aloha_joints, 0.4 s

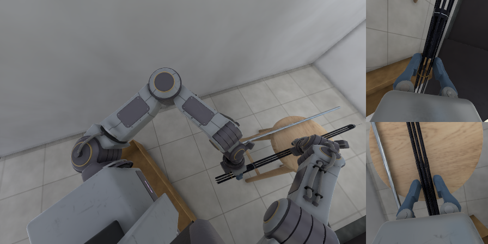R joints 109 -13 -16 44 -5 -40 -146, 632 -200 502, 45 -20 -87, -34 -94 4, 25. L joints 104 10 79 98 46 -9 169, 353 -97 503, 3 -55 -84, -28 -81 52, 22. Torso joints 9. Base. Camera 195 43 1026, 23 28 -93, 78 -63 0
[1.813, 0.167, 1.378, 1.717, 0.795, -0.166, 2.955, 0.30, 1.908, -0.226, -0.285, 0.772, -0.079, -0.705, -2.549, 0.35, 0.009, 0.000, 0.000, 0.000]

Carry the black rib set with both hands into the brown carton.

[1.875, 0.198, 1.481, 1.770, 0.884, -0.213, 3.013, 0.01, 2.053, -0.249, -0.275, 0.889, -0.113, -0.729, -2.541, 0.00, 0.009, 0.000, 0.000, 0.000]
